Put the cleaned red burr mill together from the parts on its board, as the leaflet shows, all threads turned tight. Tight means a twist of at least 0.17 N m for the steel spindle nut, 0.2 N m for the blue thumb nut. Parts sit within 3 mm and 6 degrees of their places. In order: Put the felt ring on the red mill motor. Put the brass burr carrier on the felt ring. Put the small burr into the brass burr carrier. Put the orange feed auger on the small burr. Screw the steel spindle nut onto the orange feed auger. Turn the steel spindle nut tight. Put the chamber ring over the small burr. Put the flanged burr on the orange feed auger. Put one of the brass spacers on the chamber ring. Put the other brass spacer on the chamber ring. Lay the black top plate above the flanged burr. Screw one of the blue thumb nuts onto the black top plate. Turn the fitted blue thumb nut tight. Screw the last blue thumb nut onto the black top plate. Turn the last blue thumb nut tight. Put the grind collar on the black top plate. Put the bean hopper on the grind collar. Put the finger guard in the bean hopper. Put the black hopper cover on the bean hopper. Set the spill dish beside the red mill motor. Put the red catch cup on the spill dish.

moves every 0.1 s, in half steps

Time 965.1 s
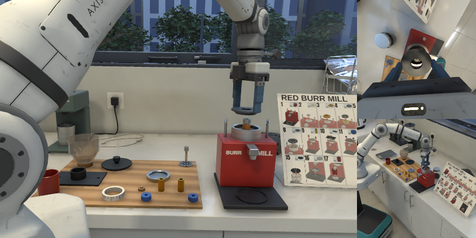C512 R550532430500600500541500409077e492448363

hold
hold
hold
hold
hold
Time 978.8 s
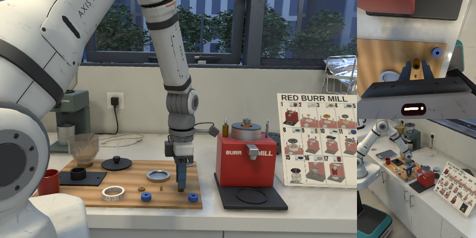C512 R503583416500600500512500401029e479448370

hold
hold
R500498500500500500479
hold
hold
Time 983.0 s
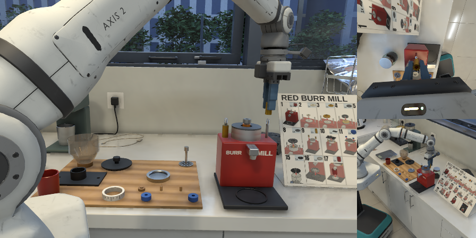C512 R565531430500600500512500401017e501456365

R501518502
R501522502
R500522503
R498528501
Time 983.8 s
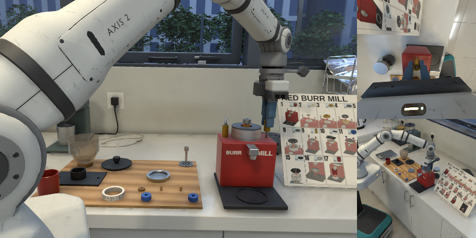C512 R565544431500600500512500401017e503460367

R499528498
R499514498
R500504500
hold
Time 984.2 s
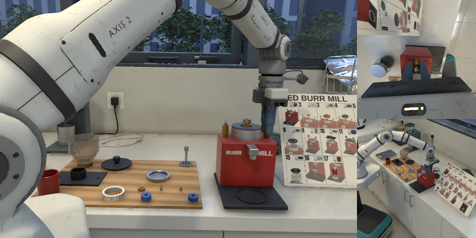C512 R565548430500600500512500401017e504461368

hold
R500500500500500500510
R500500500500500500509
hold
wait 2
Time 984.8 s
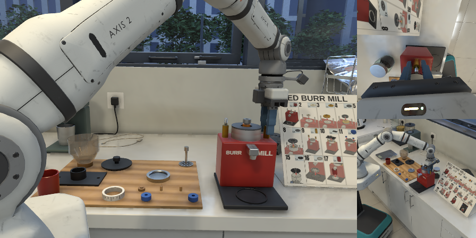C512 R565548431500600500512500401026e504461368

hold
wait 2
R500468500
R497438500500500500530
R484424500500496500500
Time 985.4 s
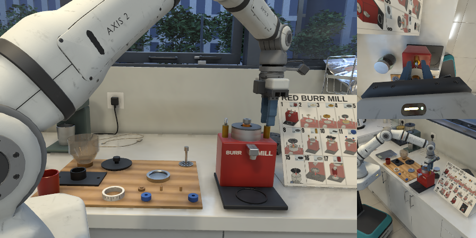C512 R565540430500600500513500401028e503459367

R466430499500492500500
R432454501500484500500
R402480502500474500500
R388498500500470500500
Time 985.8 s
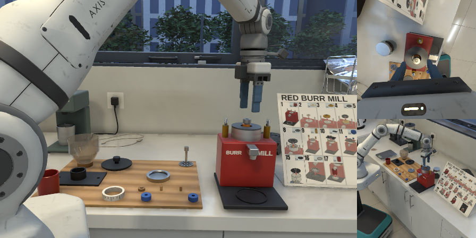C512 R548532431500600500527500404056e493449363

R388508500500472500500
R389518502498472501500
R389524502498470501500
R393532501500470500500
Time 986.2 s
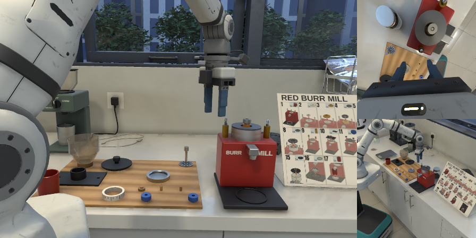C512 R524536431501600500548500412056e480441360

R395536500501472502500
R393540501500472503500
R394542502498472501500
R396542501500472500500
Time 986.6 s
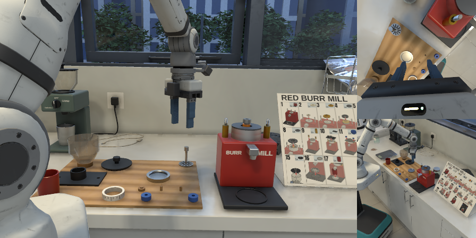C512 R501545431500600500565500424056e471438360

R395542500501472502500
R395542500501472502500
R393542501500472500500
R393542501500472500500
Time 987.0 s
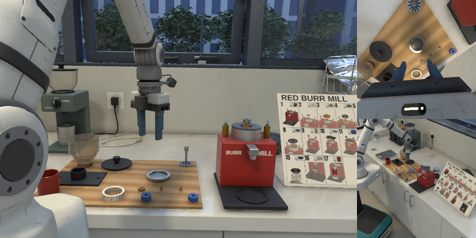C512 R478555431501600500580500440056e462437362

R396542501500472500500
R396540501500470503500
R393538501500470503500
R390536500500472500500
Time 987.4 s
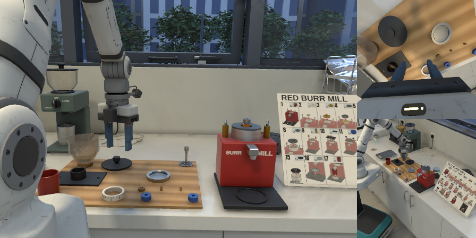C512 R455563432500600500591500459056e453439366

R390534500500472500500
R390530500501472502500
R395528500501472502500
R410522500501476502500
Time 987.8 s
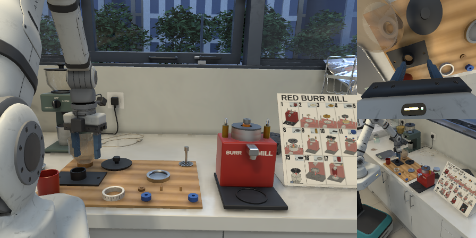C512 R432570432501600500598500479056e442442370

R434516501498484501500
R464508500498492501500
hold
hold
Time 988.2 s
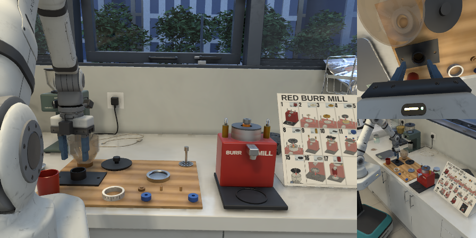C512 R425572432500600500599500485056e437444372

hold
hold
hold
R506518498
R509538498
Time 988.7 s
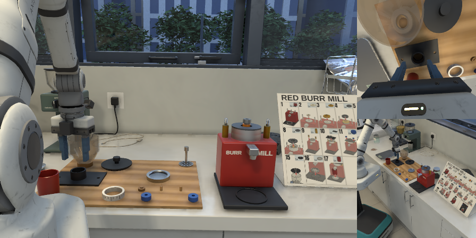C512 R426573432500600500599500485056e437444373

R508550501
R504548499
R502538499
R500524500
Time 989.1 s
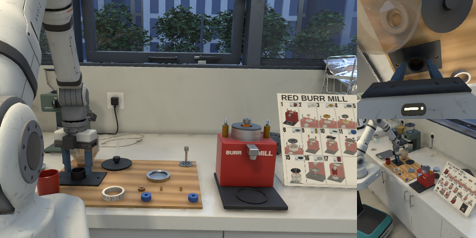C512 R427583432500600500599500484056e437449379

R500512500
hold
hold
R500500500500500500478
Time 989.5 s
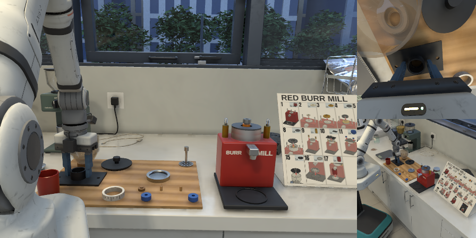C512 R427584432500600500599500484056e436450379

hold
hold
hold
hold
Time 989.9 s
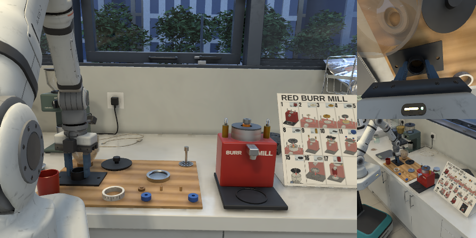C512 R427584432500600500599500484044e436450380

hold
R500496500
R500488500
R500476500
R500466500
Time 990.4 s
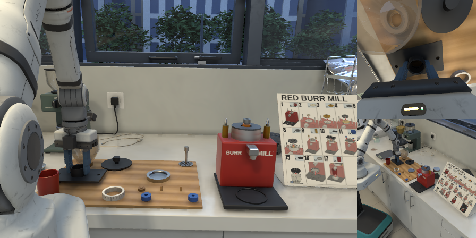C512 R427581432500600500599500484044e437449378

R500462500
R500474500
hold
hold
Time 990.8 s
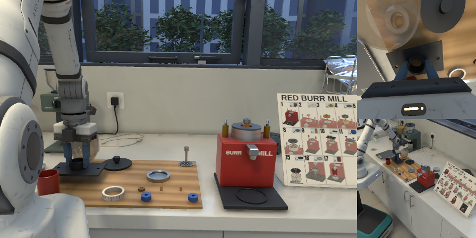C512 R427577432500600500599500484044e437446375

R510470500
R520438499
R530412499
R536400500
